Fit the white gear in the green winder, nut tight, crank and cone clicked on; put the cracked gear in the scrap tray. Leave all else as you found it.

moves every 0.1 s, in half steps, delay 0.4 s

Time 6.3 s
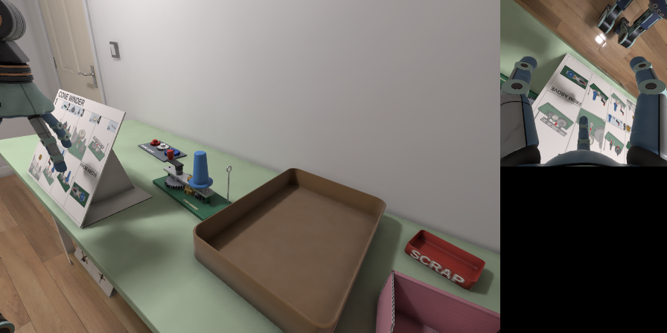C525 R391552357500600500412500547142t500418647i571541647m429541647e321456319

hold
R500496500
R500486500e499486498
R500472500e501472497
R500462500e501462497
R500452500e499460496
R501450502e499460496
R501456502e499460498
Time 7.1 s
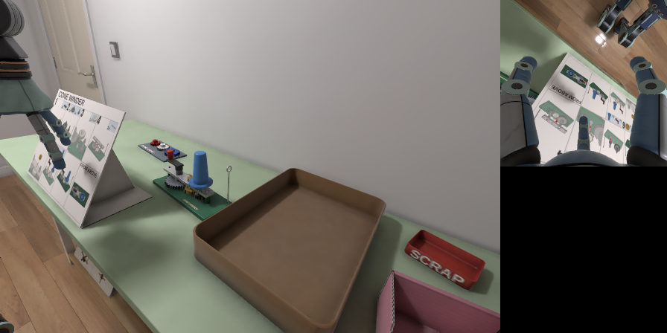C525 R391550357500600501412500547142t500418647i571541647m429541647e321455319

R500460500e501460497
R500460500e500460500
R500460500e502460499
R501458502e500458500
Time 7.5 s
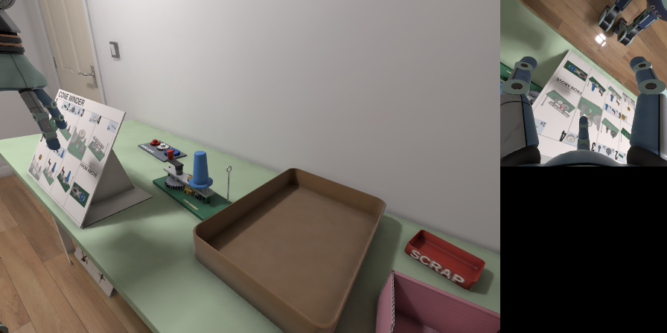C525 R391539357500600501412500547142t500418647i571541647m429541647e321446318

R503458501e502456499
R500460500e502456499
R500458500502500499500e499454498
R500460500e502454499
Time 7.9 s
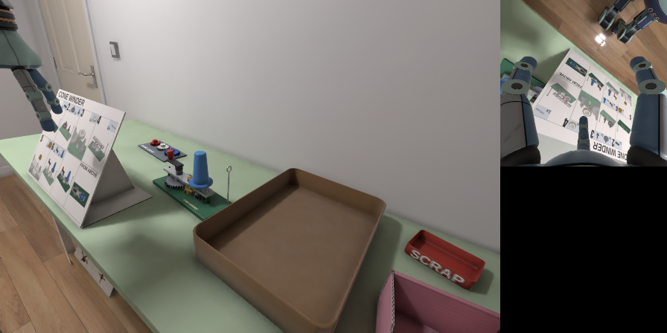C525 R391532357500600500412500547142t500418647i571541647m429541647e321437318

R500468500500500500500e507454502
R500480500498500501500e509458503
R499494498
hold
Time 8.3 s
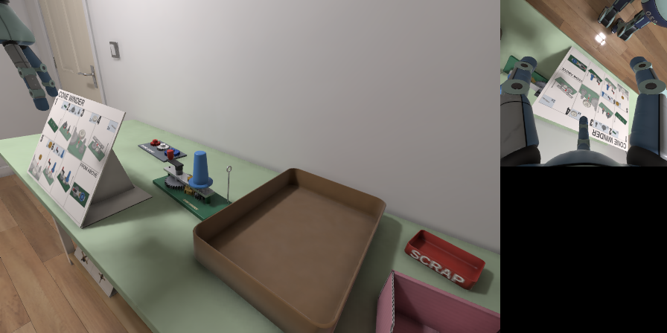C525 R392521357500600501412500547142t500418647i571541647m429541647e321427318

hold
hold
hold
hold
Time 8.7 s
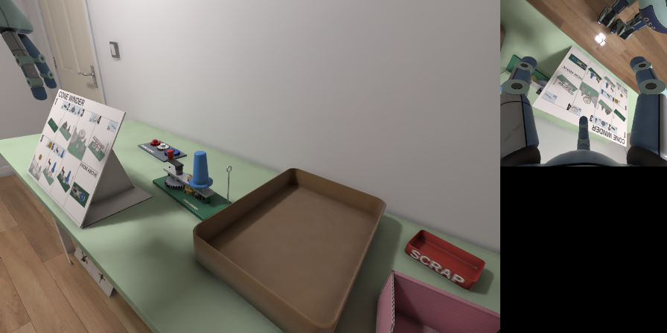C525 R392518357500600500412500547142t500418647i571541647m429541647e323419318

B503496500
B509490500
B515483500
B520477500
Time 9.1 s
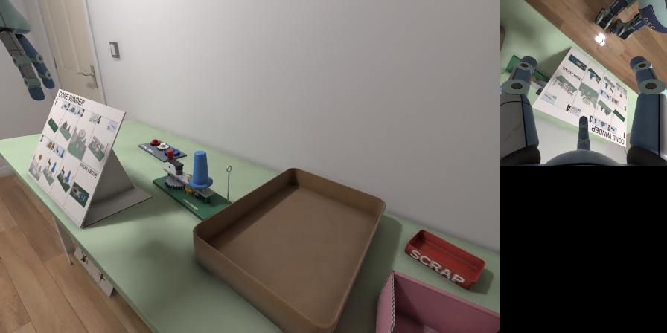C525 R391518357500600500412500547142t500418647i571541647m429541647e322419318

B524472500
B526469501
B527467501
B528467500
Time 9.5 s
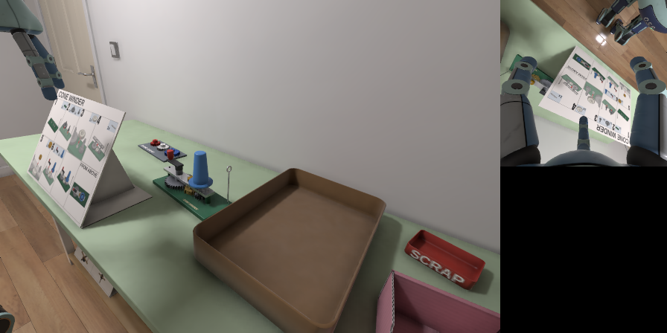C525 R398517358500600501412500547142t500418647i571541647m429541647e327419319

B526469500
B524472500
B520476500
B515483500
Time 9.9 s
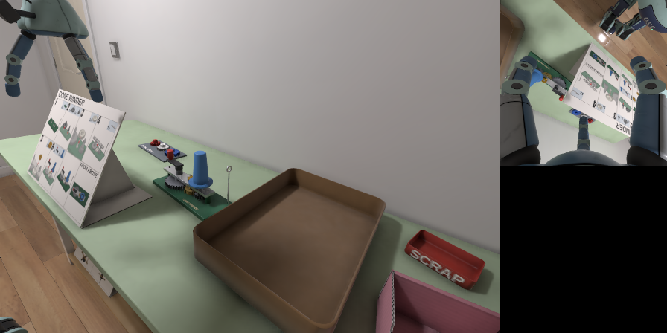C525 R413517362500600501412500547142t500418647i571541647m429541647e345419323

B509489501
hold
hold
hold
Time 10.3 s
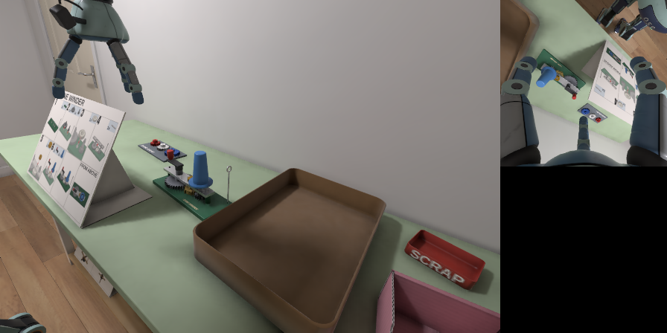C525 R432518365500600500412500547142t500418647i571541647m429541647e361419326

hold
hold
R516512510500502500500t500505500i495497500m505497500
R531524519500506500500t500512500i490494500m510494500
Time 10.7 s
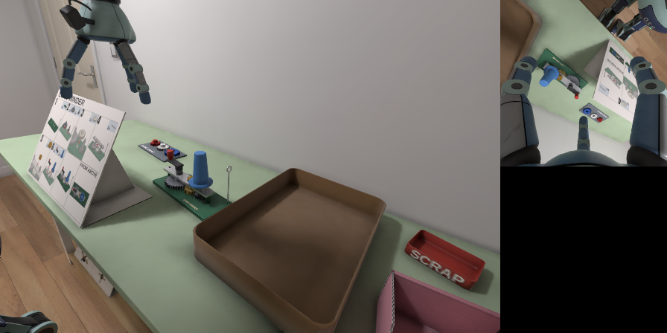C525 R433517366500600501412500547142t500418647i571541647m429541647e364419327

R550536532500510500500i490494500m510494500
R564546540500512500500t500510499i491495499m509495499
R571552544500514500500t500506500i491495500m509495500
R572554546499514498500t500505500i490495500m510495500
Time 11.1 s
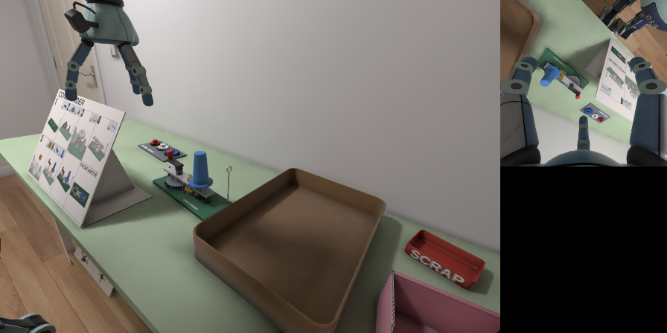C525 R435519367500600500412500548141t500421647i568539647m432539647e366420328

R569552545501512497500t500505500i490494500m510494500
R571552544501514497500t500507500i490494500m510494500
R571554544501514497500t500508500i490494500m510494500
R564552542502512499500t500508500i490494500m510494500
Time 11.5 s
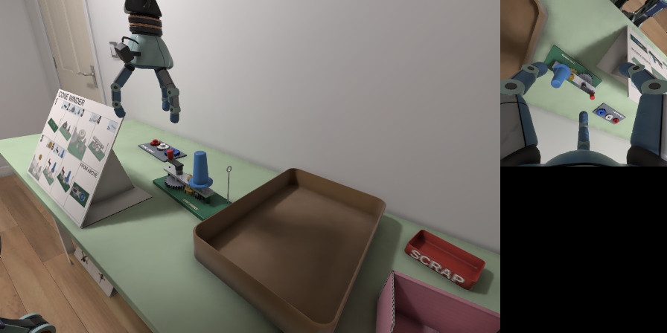C525 R449529376499600500417499556114t500434647i556532647m444532647e382424337

R548544531502508499500t500508500i490494500m510494500
R531536517501506497500t500508500i490494500m510494500
R513520508t500509500i496497500m505498500
R506508504t500511500i495497500m505497500
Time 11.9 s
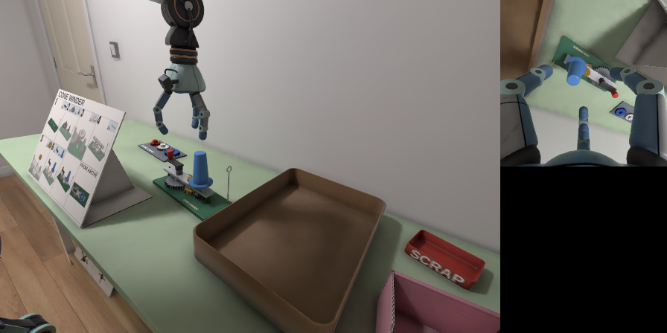C525 R465541386499600500423500564090t500442647i544525647m456525647e399434347

Rt500512500
R500500500500500500500t500503500i495497499m505497499
Rt500514497i479488493m521488493
R500500500t500505499i494497499m505497499
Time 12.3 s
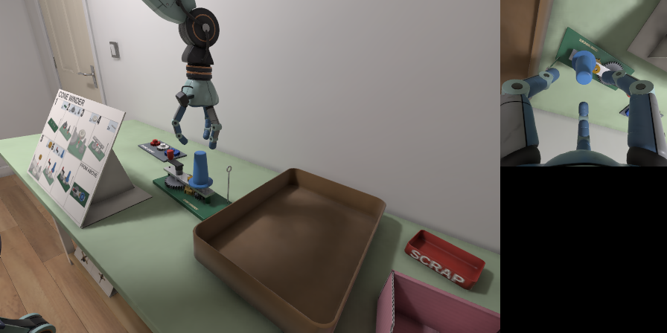C525 R470548390500600500425500567069t500452647i535520647m466520647e406440352

R500504500t500516496i485492494m515491494
R498520501t500500501i504503502m496503502
R497542499i508505503m493504503
R497568499
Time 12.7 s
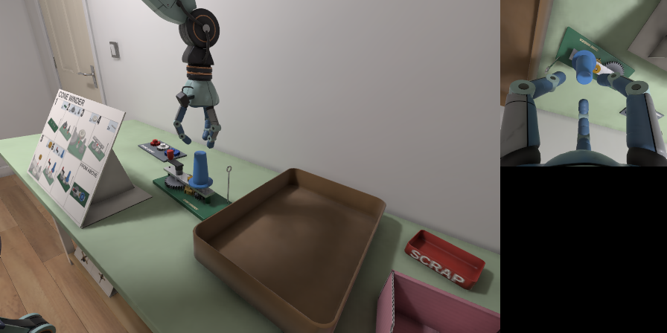C525 R471548390500600500425500567052t500461646i528516646m473516646e407441352

R497584499t500498501
R500574500
R500554500
R500528500
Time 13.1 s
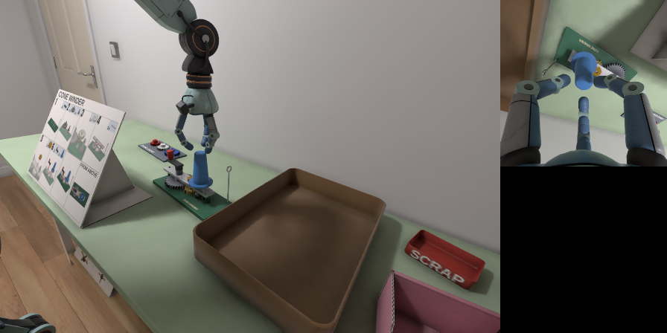C525 R470554390500600500425500567043t500468646i525514646m476514646e408442353

hold
hold
hold
Rt500506500i495497500m506497500
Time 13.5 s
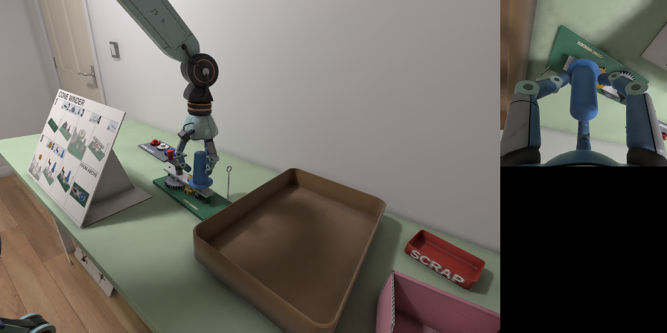C525 R470569390500600500426500567049t500467646i529517647m472516647e414449357

Rt500512500i489494500m511494500
Rt500512500i489494500m511494500
Rt500512500i489493500m510494500
Rt500507497i490494495m510493495
Rt500520489i473484483m527483482
